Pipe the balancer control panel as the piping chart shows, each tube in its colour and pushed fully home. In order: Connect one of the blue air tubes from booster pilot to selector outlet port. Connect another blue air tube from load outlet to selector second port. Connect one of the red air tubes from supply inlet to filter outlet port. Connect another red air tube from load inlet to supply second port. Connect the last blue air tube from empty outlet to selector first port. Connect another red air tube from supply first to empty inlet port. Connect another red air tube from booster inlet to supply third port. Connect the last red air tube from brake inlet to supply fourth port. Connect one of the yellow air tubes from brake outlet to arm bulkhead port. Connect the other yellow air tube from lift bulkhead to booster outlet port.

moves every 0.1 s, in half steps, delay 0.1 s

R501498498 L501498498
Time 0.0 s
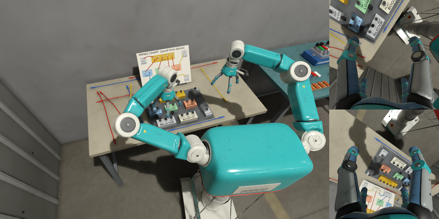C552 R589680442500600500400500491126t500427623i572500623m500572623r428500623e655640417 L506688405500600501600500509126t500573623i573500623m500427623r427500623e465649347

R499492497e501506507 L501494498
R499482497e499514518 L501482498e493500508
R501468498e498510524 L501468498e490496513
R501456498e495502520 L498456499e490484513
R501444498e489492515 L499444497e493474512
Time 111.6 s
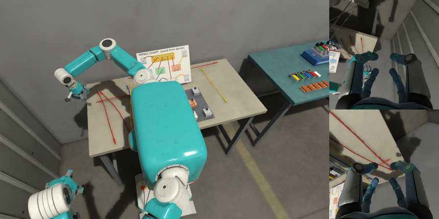C552 R373715447508596526451482585040t500473623i527500623m500527623r473500623e425652480 L420662295468585542481537409040t500527623i526500623m500473623r473500623e465659222

R539502574500520500500
R549502593500526500500 L509496498
R559500605500530502500
R559502612500532502500
R560504616500534500500 L498498502
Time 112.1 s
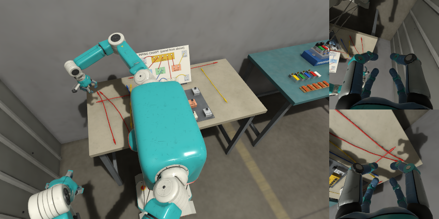C552 R385716469513596523471481594040t500473623i527500623m500527623r473500623e442646492 L421662295468585542481537409040t500527623i526500623m500473623r473500623e467659222

R560504616500534500500 L496498501
R560504614500532500500 L500498502
R562502617500532500500
R561504617500532500500
R558504614500532500500
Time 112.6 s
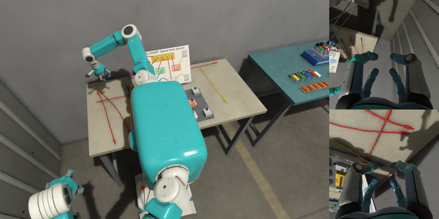C552 R401717500519596518500482598040t500473623i527500623m500527623r473500623e459638497 L421662295468585542481537409040t500527623i526500623m500473623r473500623e467659222

R558504612500532500500
R558502612500532502500
R558502614500532502500
R558504614502530500500
R551504600502526500500
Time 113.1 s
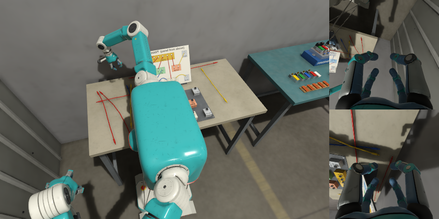C552 R417719530523597511530482594040t500473623i527500623m500527623r473500623e464636497 L421662295468585542481537409040t500527623i526500623m500473623r473500623e467659222

R538502574502520500500
R525500545500512500500
R511498517500506500500
hold
hold
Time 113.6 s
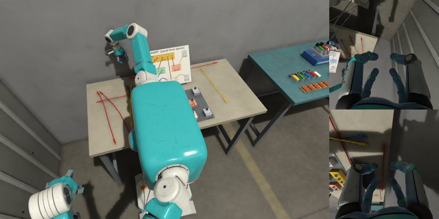C552 R424719544524597508542482589040t500473623i527500623m500527623r473500623e462639498 L421662295468585542481537409040t500527623i526500623m500473623r473500623e467659222

R500502500 L502500500
R502514500e498516500 L502512502e500514500
R502528500e500532500 L500528500e498532500
R502540500e498544500 L500542500e498546500
R500548500e496548499 L500550500e500550498
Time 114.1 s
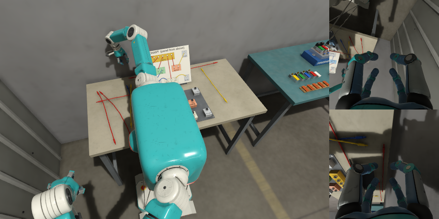C552 R424724544524597508542482589040t500473623i527500623m500527623r473500623e462644497 L421667295468585542481537409040t500527623i526500623m500473623r473500623e467665222

R502556500e494550501 L502554500e502554498
R500548500e496546499 L502546500e500548498
R500544500500500500500e496544499 L502544500e498546500
R502538500e498540500 L502538500e498542500
R502538500e498540500 L502538500e498540500
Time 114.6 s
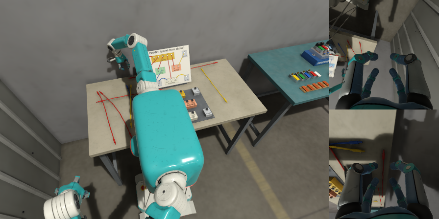C552 R424738544525597508542482589040t500473623i527500623m500527623r473500623e461657497 L421680295468585542481537409040t500527623i526500623m500473623r473500623e467678222

R500538500e498538498 L502538500e498540500
R500534498e498536498 L502534500e498538500
R502522500e501530496 L500520500e496530501
L500506500
L502498500
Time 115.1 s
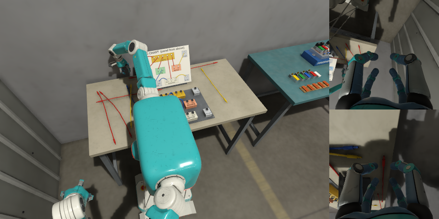C552 R424747544525597509542482589040t500473623i527500623m500527623r473500623e461665497 L421689295468585542481537409040t500527623i526500623m500473623r473500623e466686222

hold
hold
hold
R512512503t500504500i497500500m500497500r503500500
R525528506500502500500t500508497i490500496m500489496r511500496
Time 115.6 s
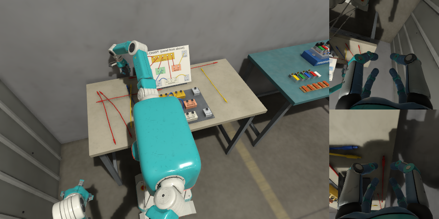C552 R424746544524597508542482589040t500473623i527500623m500527623r474500623e461665497 L421689295468585542481537409040t500527623i526500623m500473623r473500623e466686222

R539540509500504500500t500503500i497500500m500497500r503500500
R543550510500504500500t500507497i490500496m500489496r510500496
R537558508500504500500t500514494i481500491m500481490r519500491
R527560506t500498501i503500501m500503501r496500501
R514542503i509500504m500510504r490500504
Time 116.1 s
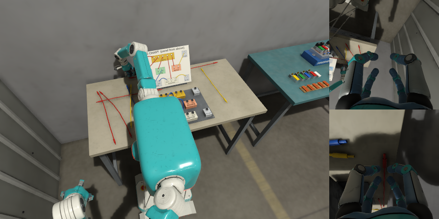C552 R433760546525597508545482588010t500487619i511500617m500510617r490500617e461669498 L421689295468585542481537409040t500527623i526500623m500473623r473500623e466686222

R504522501t500490504
R500508500
Rr498500501
Rt500497501i502500501
Rt500496502
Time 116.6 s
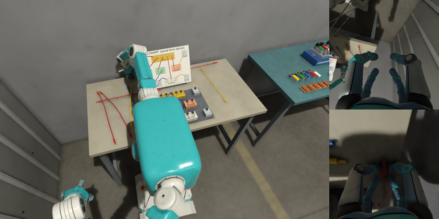C552 R434764546525597508545482588031t500479622i522500622m500523623r477500623e460670498 L421689295468585542481537409040t500527623i526500623m500473623r473500623e466686222

Rt500501502i499500501m500496500r504500500
Rt500502501i497500501r505500500
R502504500t500503501m500495500r505500500
Rt500504500i496500500m500495500r505500500
Rt500504501i496500501r505500500
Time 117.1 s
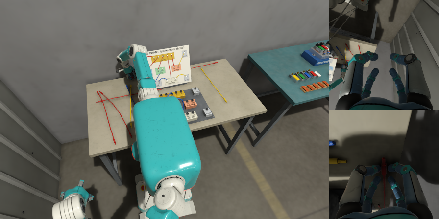C552 R434764546524597508545482588023t500482623i519500623m500519623r481500623e460670498 L421689295468585542481537409040t500527623i526500623m500473623r473500623e466686222

Rt500504501i496500501m500495500r505500500
Rt500504501i496500501m500495500r506500500
Rt500499500i501500500m500495500r506500500
Rm500495500r506500500
Rm500495500r506500500
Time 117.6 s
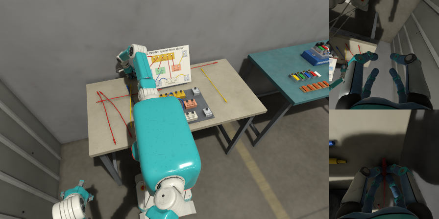C552 R434764547524597508545482588013t500486623i516500623m500513623r488500624e460670498 L421689295468585542481537409040t500527623i526500623m500473623r473500623e466686222

Rt500500501i499500500m500498500r502500499
Rt500506497i490500496m500492495r509500494
Rt500507497m500491495r510500494
Rt500507497i490500496m500490495r510500495
Rt500507497i489500495m500490494r511500494
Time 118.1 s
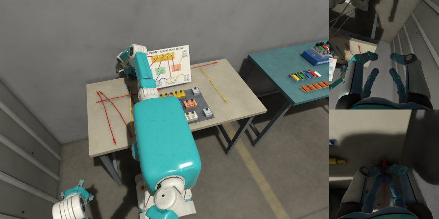C552 R434764547525597508545481588009t500487622i515500623m500510623r491500623e460670498 L421689295468585542481537409040t500527623i526500623m500473623r473500623e466686222

Ri488500494m500488493r512500493
Rt500508496i487500494m500487493r513500493
Rt500509496i486500493m500486493r514500492
Rt500510495i485500492m500485491r515500491
Rt500510494i484500491m500484490r517500490
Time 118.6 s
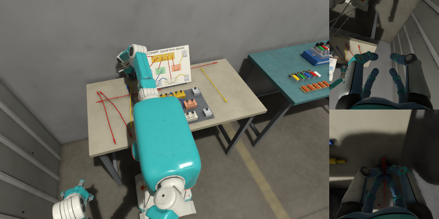C552 R435764547525597508545481587008t500488622i514500622m500510623r492500623e460670498 L421689295468585542481537409040t500527623i526500623m500473623r473500623e466686222

Rt500511494i482500490m500483489r518500489
Rt500512493i481500489m500482488r519500488
R497502497
R479498493t500507496i488500494m500489493r512500493
R456496486t500503499i493500497m500493497r507500497
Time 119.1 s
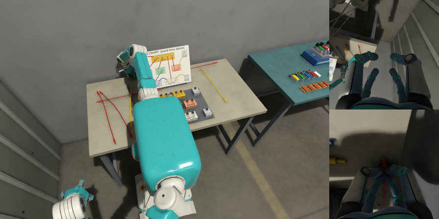C552 R434764547525596508545481587005t500489622i513500622m500509622r494500622e460671498 L421689295468585542481537409040t500527623i526500623m500473623r473500623e466686222

R433498479
R421496476t500504498i491500496m500494497r506500496
R416498475t500505497i490500495m500492496r508500495
R414500474t500506497i489500494m500491495r509500494
R414498474i487500494m500490494r510500494
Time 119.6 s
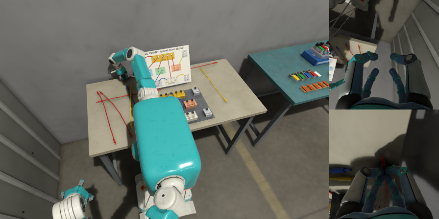C552 R415764541525597508545482588004t500490622i513500622m500507621r495500621e452680498 L421689295468585542481537409040t500527623i526500623m500473623r473500623e466686222

R414498472t500508496i486500493m500488493r512500493
R416498475t500509495i485500492m500487492r513500492
R418500475i484500491m500486492r514500491
R435500479t500510494i483500490m500485491r515500490
R456498486t500511493i481500488m500484489r516500489
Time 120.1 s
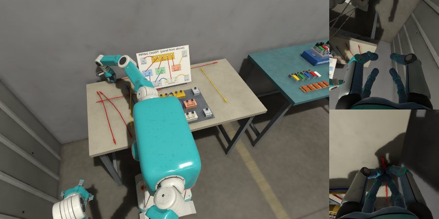C552 R393764534525597507545482587003t500490622i513500623m500507621r495500621e436693490 L421689295468585542481537409040t500527623i526500623m500473623r473500623e466686222

R479498495t500512493i480500488m500483489r517500488
Rt500513492i479500487m500482488r518500487
R500500502i478500486m500481487r519500486
Rt500514491i477500485m500480486r520500485
Rt500515491i476500484m500479485r521500484
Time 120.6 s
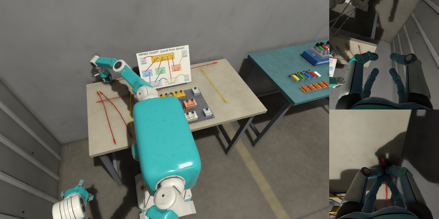C552 R389763533525597508545482587003t500490622i513500623m500507621r495500621e432695488 L421689295468585542481537409040t500527623i526500623m500473623r473500623e466686222

Rt500515490i476500483m500479484
Rt500508494i484500489m500488491r512500490
Rt500494499i500500497m500506499r493500499
Rt500484501i512500500m500518502r480500502
Rt500483502i515500501m500519503r479500503
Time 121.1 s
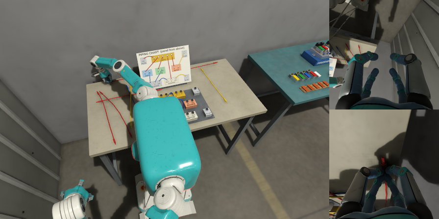C552 R388764533525597508545482587008t500487621i513500621m500509620r493500620e432695488 L421689295468585542481537409040t500527623i526500623m500473623r473500623e466686222

Rt500486502
Rt500495501i507500501
Ri502500501
hold
hold
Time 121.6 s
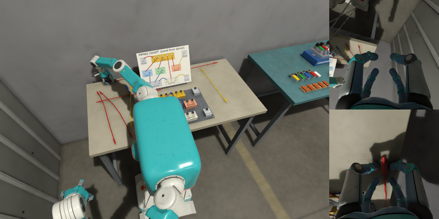C552 R389764533525597508545482587039t500473623i527500623m500526623r474500623e433695488 L421689295468585542481537409040t500527623i526500623m500473623r473500623e466686222

hold
hold
hold
Rt500500501
hold
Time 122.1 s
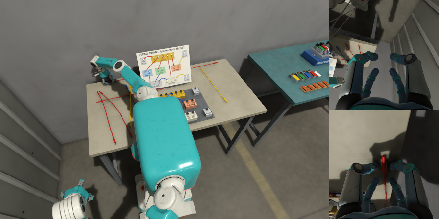C552 R389764533525597508545482587039t500473623i527500623m500526623r474500623e433695488 L421689295468585542481537409040t500527623i526500623m500473623r473500623e466686222

Re504514501
hold
Rt500499500e504518501
hold
Re502518500
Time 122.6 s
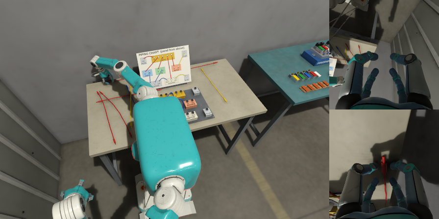C552 R388763533525597507545482587039t500474623i527500623m500526623r474500623e434698488 L421689295468585542481537409040t500527623i526500623m500473623r473500623e466686222

Rt500499500
Re502518498
Rt500499500
Re498518498
hold
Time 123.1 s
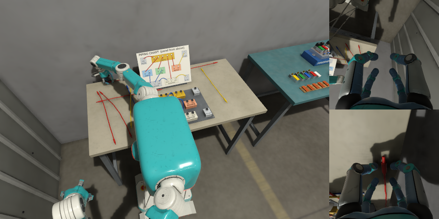C552 R388763533525597508545482587039t500473623i527500623m500526623r474500623e434702488 L421689295468585542481537409040t500527623i526500623m500473623r473500623e466686222

R502498500e501518496
R502482500499500506500e520510511
R502464500494500515500
R503458503491500531500
R506466501486502544500t500501500
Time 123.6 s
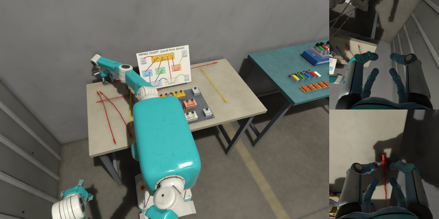C552 R388759533517598505546487588040t500473623i527500623m500526623r474500623e443703493 L420689295468585542481537409040t500527623i526500623m500473623r473500623e466686222

R506474501484502552500
R504478501484500554500
R502480500483500556500
R504482501481500555500
R505482503481500555500
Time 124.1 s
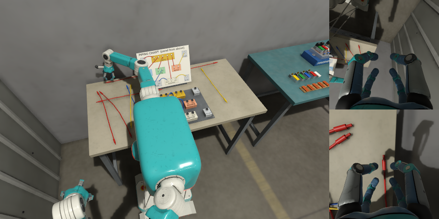C552 R388753532469595491544522587039t500474623i527500623m500526623r474500623e469706501 L421689295468585542481537409040t500527623i526500623m500473623r473500623e466686222

R503482503484500554500
R503486503487502546500
R503490503490502533500
R502494500494500519500
hold
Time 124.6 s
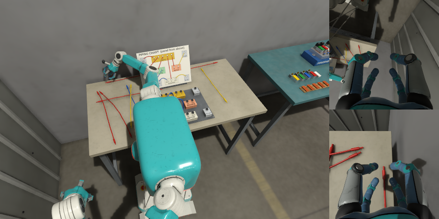C552 R386748532435574481529547583039t500474623i527500623m500526623r474500623e479716499 L420689294468585542481538409040t500527623i526500623m500473623r473500623e466686222

hold
hold
R514538511496500499500t500502500i498500500m500498500r501500500
R516562512494498499500t500503499i494500499m500495499r505500499
R515592514493496496500t500511496i483500494m500484494r516500494
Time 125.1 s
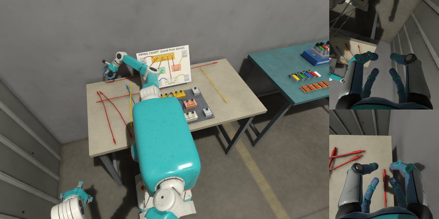C552 R386749531434572480527547584037t500475623i526500623m500526623r474500623e479718499 L420689293468585542481538409040t500527623i526500623m500473623r473500623e466686222

R501504513500500500500t500503499i495500498m500495498r504500498
Rt500510496i487500494m500487494r513500494
Rt500514493i481500489m500481489r519500490
R505506515t500516491i478500487m500478487r522500487
Rt500510495i486500492m500486492r515500492
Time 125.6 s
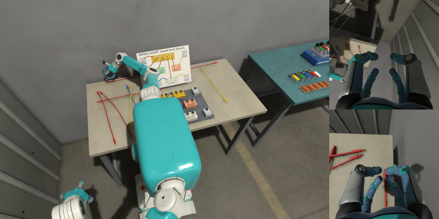C552 R386749531434572480526547584003t500490617i506500615m500507615r493500615e479717499 L421689294468585542481538409040t500527623i526500623m500473623r473500623e466686222

R499504506t500505498i490500494m500489494r510500495
R496500499t500504498i491500495m500490494r509500495
R495498495i491500494r509500494
R495498495500500500500m500490493
hold
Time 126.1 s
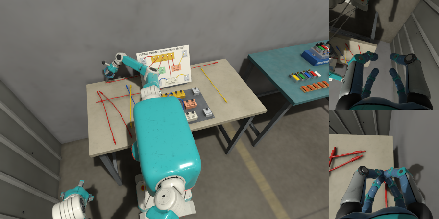C552 R385749530434572480527547584001t500492617i506500616m500507616r494500615e479717499 L421689295468585542481537409040t500527623i526500623m500473623r473500623e466686222

hold
Rt500504497i492500494
Rr508500494
Rt500484506i520500507m500519507r480500507
Ri520500508r480500508
hold
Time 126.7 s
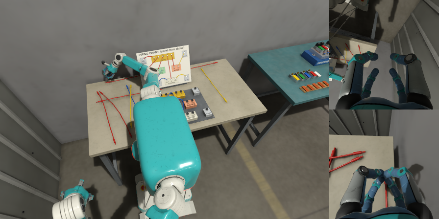C552 R384749529434572480527547584014t500485620i512500618m500513619r488500618e479717499 L421689295468585542481537409040t500527623i526500623m500473623r473500623e466686222

Rt500495502i508500503r492500503
Rm500502501 L502494500
R502500500e498496498 L502486500e502490500
Re499490496 L502478500e502482500
Ri499500500r501500500e497486495 L502474500e502476500
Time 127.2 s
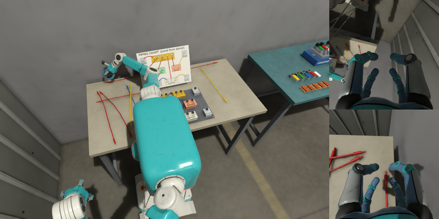C552 R384749530434572480526547584035t500476623i525500623m500525623r475500623e479716498 L421687295468585542481537409040t500527623i526500623m500473623r473500623e466684222

Rm500499500e497486495 L500472500e502472500
Re495482493 L500466500e502466500
Re495480493 L502460500e502462500
Re494478492 L502458500e502462500
Re494478490 L500458500e502460500
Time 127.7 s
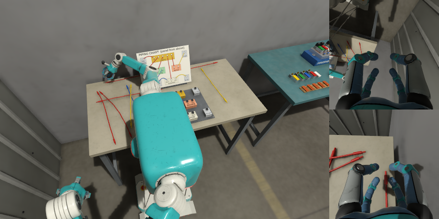C552 R384749530434572480526547584034t500476623i524500623m500524623r476500623e478711497 L421678295468585542481537409040t500527623i526500623m500473623r473500623e466674222

Re492476490 L500456500e502458500
R500500500e492478490 L500458500e502460500
R500498500e492478490 L502460500e502462500
Re492478492 L502462500e502464500
Re492480492 L502466500e502470500
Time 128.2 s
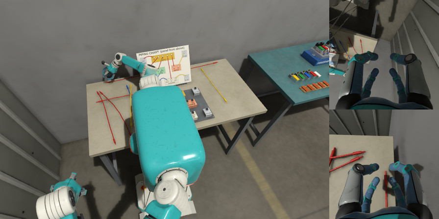C552 R384749530434572480526547584034t500476623i524500623m500524623r476500623e476705494 L421667295468585542481537409040t500527623i526500623m500473623r473500623e467664222

R500496500e494484492 L500472500e500476500
Re495488495 L500476500e500480500
Re497492497 L502482500e500486500
L502490500
hold
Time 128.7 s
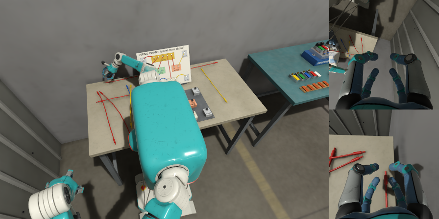C552 R384749530434572480526547584034t500476623i524500623m500524623r476500623e474702493 L421662295468585542481537409040t500527623i526500623m500473623r473500623e467659222

hold
hold
Re503488505
Re509472514
R502496500e510460521
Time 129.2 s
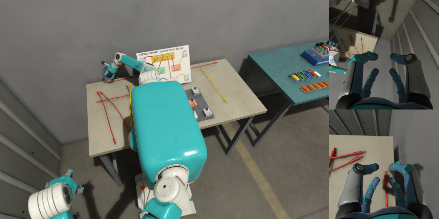C552 R384749530434572480526547584034t500476623i524500623m500524623r476500623e475699495 L421662295468585542481537409040t500527623i526500623m500473623r473500623e467659222

Re508458520
Re504458519
Re500460516
Re497460514
Re493460513
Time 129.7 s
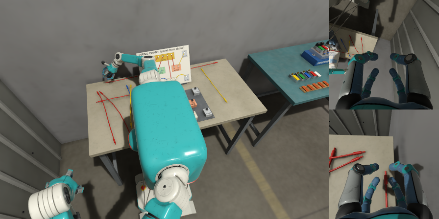C552 R384749529434572480526547584034t500476623i524500623m500524623r476500623e476688499 L421662295468585542481537409040t500527623i526500623m500473623r473500623e467659222

Re491462510
hold
hold
hold
hold
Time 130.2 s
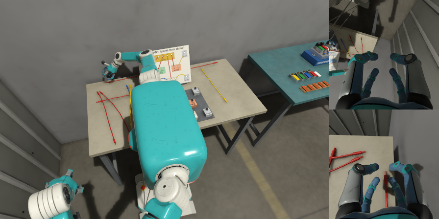C552 R384749530434572480526547584034t500476623i524500623m500524623r476500623e474683501 L421662295468585542481537409040t500527623i526500623m500473623r473500623e467659222

R505518505
R510540510498498500500
R511562513497496497500
R508570510
R505554503498498500500
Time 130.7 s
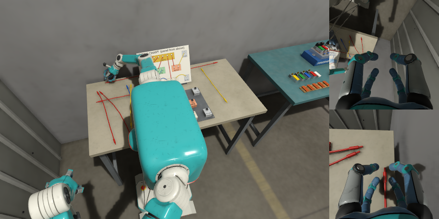C552 R386759532435573478525548584034t500476623i524500623m500524623r476500623e468693496 L421662295468585542481537409040t500527623i526500623m500473623r473500623e467659222

R502528498
R504514499
hold
R502512500m500504502r495500502
Rm500506502r494500502
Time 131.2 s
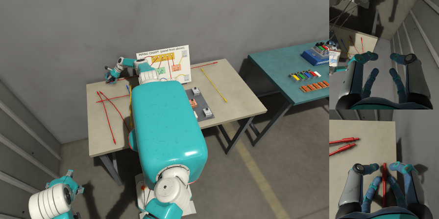C552 R386763532434572477525549584030t500476623i524500623m500519621r481500622e464695494 L421662295468585542481537409040t500527623i526500623m500473623r473500623e467659222

Rm500507503r493500503
Rt500504500i496500500m500501502r499500502
Rt500505500i495500500m500499502r501500502
Rt500505500i495500500m500499502r502500502
Rt500505500i494500500m500498502r502500502
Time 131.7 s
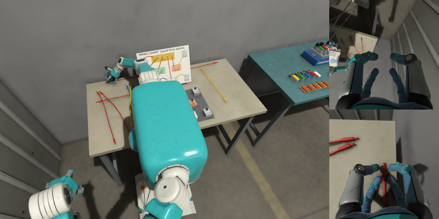C552 R386764532435572477525549584023t500480623i520500623m500516621r484500622e464696494 L421662295468585542481537409040t500527623i526500623m500473623r473500623e467659222

Rt500505500i494500500m500504502r497500502
Rt500505500i494500500r496500501
Rt500505500i494500500
Rt500505500i494500499
Rt500505500i494500499
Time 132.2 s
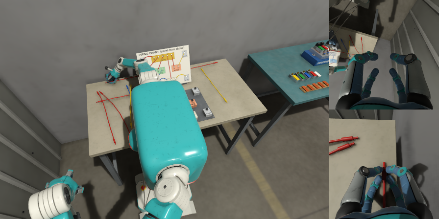C552 R386764532435572477525549584014t500487623i513500624m500515622r485500622e464696494 L421662295468585542481537409040t500527623i526500623m500473623r473500623e467659222

Rt500505500i494500500
Rt500505500i495500500
Rt500505500i495500500
Rt500503499i497500499m500502501r498500501
Rt500503497i494500496m500498499r502500499
